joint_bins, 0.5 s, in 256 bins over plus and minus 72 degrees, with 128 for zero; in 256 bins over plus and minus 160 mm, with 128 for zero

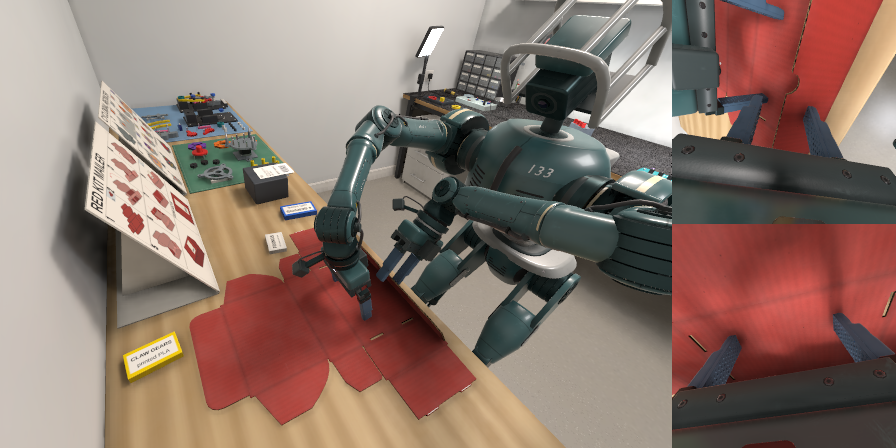R joints 106 -1 -126 54 -45 83 43, 518 -16 17, -24 0 -97, 0 -100 0, 110. L joints 110 17 -106 119 -113 80 16, 440 14 62, 59 0 -81, -81 0 -59, 50. Torso joints 242. Base. Camera 797 346 535, -43 -68 -59, -86 50 5

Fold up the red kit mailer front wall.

127 128 128 127 128 129 127 255 123 124 119 128 107 128 138 115 128 128 128 128
